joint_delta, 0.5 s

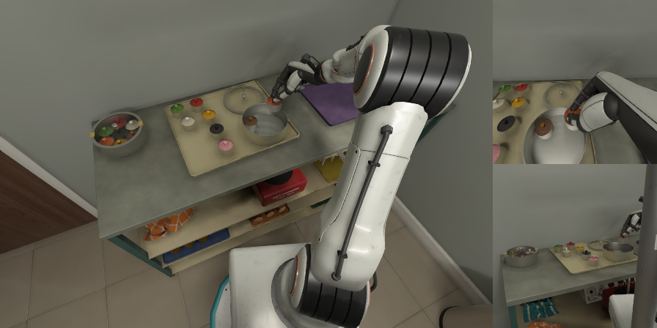R joints 19 28 97 -102 -52 142, 719 -16 133, -2 57 -82, 100 2 -1, 0, tips 22 53 176, 23 80 178, 10 64 89, -14 60 79, -31 59 72. Torso joints 461. Camera 13 150 716, 56 -4 -82, -8 -100 0

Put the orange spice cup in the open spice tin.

R497535516542527426500t503512496i502488496m500500500r500500500l501500501
